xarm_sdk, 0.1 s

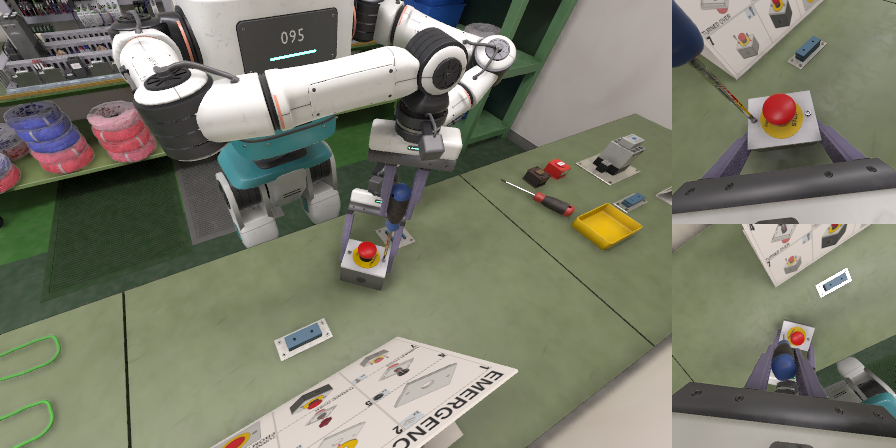R 465 38 236, 1 1 -100, -68 -73 -1, 35. L 429 20 31, 39 -44 -81, -74 -67 0, 101. Base. Camera 723 -274 638, -54 37 -76, 53 84 3
right.set_servo_cartesian([464.8, 37.6, 235.6, -179.5, -0.1, -43.1])
right.set_gripper_position(229)
left.set_servo_cartesian([429.1, 19.8, 30.7, 179.8, -36.2, -47.7])
left.set_gripper_position(672)
base.move(0.0, 0.0, 0.0)

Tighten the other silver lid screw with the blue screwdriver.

right.set_servo_cartesian([464.2, 36.8, 236.6, -179.5, -0.1, -17.1])
right.set_gripper_position(0)
left.set_servo_cartesian([429.0, 20.0, 30.9, 179.8, -36.3, -47.8])
left.set_gripper_position(606)
